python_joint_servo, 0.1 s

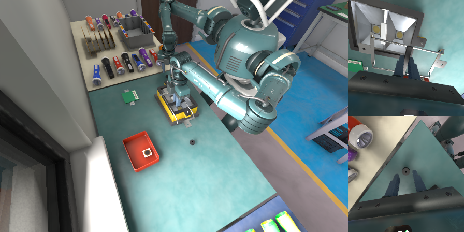R joints 100 63 -105 135 -91 83 -163, 321 -224 50, 0 -1 -100, -81 58 0, 35. L joints 100 29 -90 105 99 -92 76, 418 79 130, 1 1 -100, 1 100 1, 12. Torso joints 251. Base. Camera 677 506 690, -30 -52 -80, -90 44 5
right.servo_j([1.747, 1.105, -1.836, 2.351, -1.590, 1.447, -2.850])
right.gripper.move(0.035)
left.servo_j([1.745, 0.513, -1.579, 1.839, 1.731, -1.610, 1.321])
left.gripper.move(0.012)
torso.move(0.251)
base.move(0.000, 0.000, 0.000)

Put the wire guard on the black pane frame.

left.servo_j([1.762, 0.389, -1.588, 1.853, 1.752, -1.576, 1.456])
left.gripper.move(0.000)
